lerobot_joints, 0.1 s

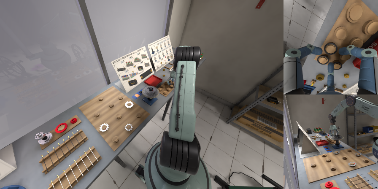R joints 66 52 68 8 57 -69, 239 -580 47, 0 0 -100, 100 -3 0, 47, tips 0 -32 133, 27 15 133, -27 16 133. Torso joints 280. Base. Camera 22 149 673, 42 -52 -74, -77 -63 0
{"j1.pos": 66.1, "j2.pos": 51.6, "j3.pos": 68.4, "j4.pos": 8.3, "j5.pos": 57.2, "j6.pos": -68.7, "grip.pos": 33, "thumb_x.pos": 0.0, "thumb_y.pos": -31.9, "thumb_z.pos": 133.2, "index_x.pos": 26.9, "index_y.pos": 15.4, "index_z.pos": 132.9, "middle_x.pos": -26.9, "middle_y.pos": 15.6, "middle_z.pos": 132.9, "t1.pos": 280.0, "forward.pos": 0.0, "left.pos": 0.0, "turn_left.pos": 0.0}

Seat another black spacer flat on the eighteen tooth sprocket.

{"j1.pos": 66.1, "j2.pos": 51.7, "j3.pos": 68.5, "j4.pos": 8.3, "j5.pos": 57.0, "j6.pos": -68.7, "grip.pos": 33, "thumb_x.pos": 0.0, "thumb_y.pos": -32.2, "thumb_z.pos": 133.5, "index_x.pos": 27.2, "index_y.pos": 15.4, "index_z.pos": 133.0, "middle_x.pos": -27.1, "middle_y.pos": 15.4, "middle_z.pos": 132.9, "t1.pos": 280.0, "forward.pos": 0.0, "left.pos": 0.0, "turn_left.pos": 0.0}
